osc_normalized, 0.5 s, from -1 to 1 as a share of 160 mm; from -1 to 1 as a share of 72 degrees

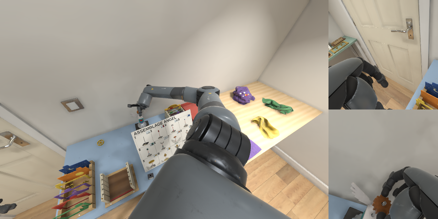R 585 -436 197, 12 15 -98, 75 -67 -1, 16, tips 18 24 108, 26 68 109, 6 45 64, -14 43 56. L 547 209 331, 11 -26 -96, -85 -52 4, 26, tips 17 -17 123, 26 -75 125, 6 -43 75, -13 -40 66. Base. Head -55 45. Camera 97 -67 802, 41 -58 -70, -82 -57 0

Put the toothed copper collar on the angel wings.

[-0.001, -0.003, -0.138, -0.065, 0.039, 0.000, 0.98, 0.000, 0.000, 0.000, 0.000, 0.000, 0.000, 0.000, 0.000, 0.000, 0.000, 0.000, 0.000, 0.000, 0.000, 0.000, 0.000, 0.000, 0.000, 0.47, 0.000, 0.000, 0.000, 0.000, 0.000, 0.000, 0.000, 0.000, 0.000, 0.000, 0.000, 0.000, 0.000, 0.000, 0.000, 0.000, 0.000]
